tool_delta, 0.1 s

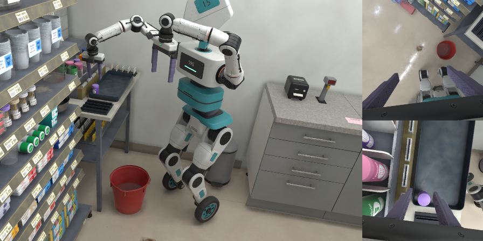R -460 819 1908, 3 98 19, 99 0 -14, 55. L -25 571 1444, 0 100 0, -62 0 78, 128. Base. Camera 952, 6 49 87, 99 -12 0

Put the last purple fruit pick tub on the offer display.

R481510510497498514500 L500500500 B500500500
